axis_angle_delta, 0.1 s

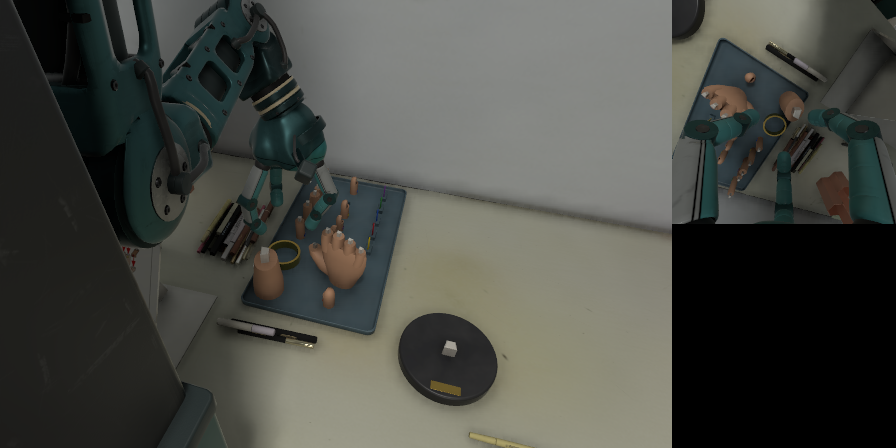R 254 -28 161, -12 7 -99, -5 100 7, 65, tips 0 -41 153, 35 20 152, -35 20 153. Base. Camera -163 -214 553, 72 19 -67, 28 -96 3

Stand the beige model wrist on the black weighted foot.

position: -1.6 2.5 -1.5; rotation: 0.43 -0.01 0.90 0.4; gripper: 6.6; thumb: 0.0 -0.1 -0.1; index: 0.0 0.1 0.1; middle: 0.0 0.1 0.0
